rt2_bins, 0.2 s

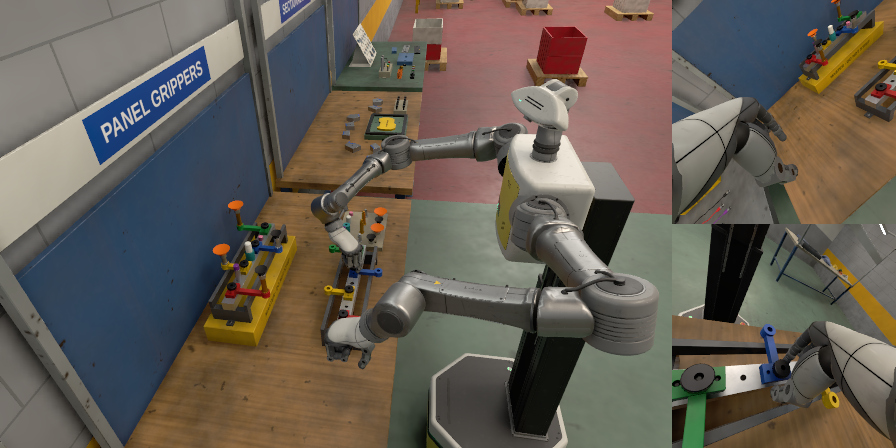R 591 -3 110, 1 0 -100, -79 61 -1, 23, tips 14 25 134, 15 81 136, 7 47 80, -11 43 71. L 503 551 333, 0 0 -100, -98 20 0, 26, tips 14 -21 134, 16 -80 136, 7 -47 80, -11 -44 71. Base. Camera 380 1150 1134, 18 -79 -58, -98 -18 -5

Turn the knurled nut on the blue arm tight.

0 128 128 128 128 128 128 204 128 128 128 129 127 128 128 128 128 128 128 128 128 128 128 128 128 128 190 128 128 128 128 128 128 128 128 128 128 128 128 128 128 128
